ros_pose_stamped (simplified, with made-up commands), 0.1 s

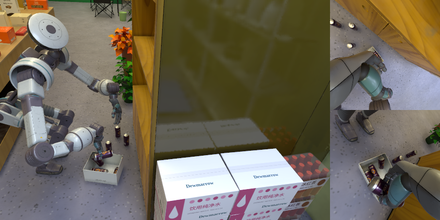R 498 -228 337, 25 -40 -88, -22 86 -46, 48, tips 21 28 153, 30 96 155, 6 95 154. L 614 -127 602, -11 -94 -33, -24 -30 92, 63, tips 22 -16 153, 30 -99 155, 6 -100 155. Base. Camera 804 -1531 1657, 11 82 -56, 99 -8 7
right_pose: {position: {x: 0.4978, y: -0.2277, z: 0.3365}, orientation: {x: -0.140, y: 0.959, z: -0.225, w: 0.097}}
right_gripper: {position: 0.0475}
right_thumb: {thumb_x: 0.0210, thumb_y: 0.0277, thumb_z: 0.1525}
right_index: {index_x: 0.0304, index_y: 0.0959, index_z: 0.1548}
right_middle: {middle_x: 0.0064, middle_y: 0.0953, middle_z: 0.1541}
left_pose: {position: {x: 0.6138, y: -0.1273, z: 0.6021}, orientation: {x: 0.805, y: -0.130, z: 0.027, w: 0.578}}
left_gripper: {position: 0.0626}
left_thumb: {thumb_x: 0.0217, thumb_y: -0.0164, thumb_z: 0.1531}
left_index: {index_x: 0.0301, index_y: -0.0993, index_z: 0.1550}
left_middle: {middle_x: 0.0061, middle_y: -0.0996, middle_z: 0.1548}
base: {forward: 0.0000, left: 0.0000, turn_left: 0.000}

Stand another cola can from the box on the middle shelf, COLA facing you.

right_pose: {position: {x: 0.4977, y: -0.2470, z: 0.3516}, orientation: {x: -0.138, y: 0.945, z: -0.273, w: 0.118}}
right_gripper: {position: 0.0326}
right_thumb: {thumb_x: 0.0231, thumb_y: 0.0545, thumb_z: 0.1448}
right_index: {index_x: 0.0299, index_y: 0.0768, index_z: 0.1515}
right_middle: {middle_x: 0.0065, middle_y: 0.0853, middle_z: 0.1515}
left_pose: {position: {x: 0.6048, y: -0.1569, z: 0.5401}, orientation: {x: 0.844, y: -0.088, z: 0.002, w: 0.530}}
left_gripper: {position: 0.0629}
left_thumb: {thumb_x: 0.0216, thumb_y: -0.0167, thumb_z: 0.1530}
left_index: {index_x: 0.0301, index_y: -0.0996, index_z: 0.1549}
left_middle: {middle_x: 0.0062, middle_y: -0.0995, middle_z: 0.1547}
base: {forward: 0.0000, left: -0.0001, turn_left: 0.000}
